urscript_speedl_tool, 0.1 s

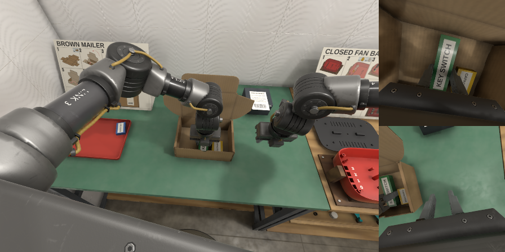R 271 571 351, 2 96 28, 100 0 -8, 31. L 60 670 398, 1 99 17, 100 0 -10, 39. Base. Head 14 54. Camera 694, 0 81 59, 100 0 0

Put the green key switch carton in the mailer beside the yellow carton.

speedl(in_tool([0.000, 0.000, 0.000, 0.00, 0.00, 0.00]), a=5) # right
rq_move(184) # right
speedl(in_tool([-0.002, -0.001, 0.005, 0.00, 0.00, 0.00]), a=5) # left
rq_move(129) # left
set_base([0.000, 0.000, 0.00])
set_head([0.00, 0.00])
